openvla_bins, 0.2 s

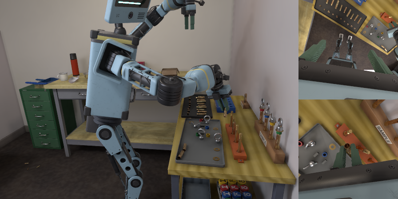R 389 44 1139, 42 84 33, 70 -8 -71, 14. L 240 -431 1324, 6 95 32, 10 31 -95, 110. Base. Camera 558, -6 -95 -31

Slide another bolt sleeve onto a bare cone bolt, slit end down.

137 114 128 167 160 114 20 128 128 128 128 128 128 255 128 128 128
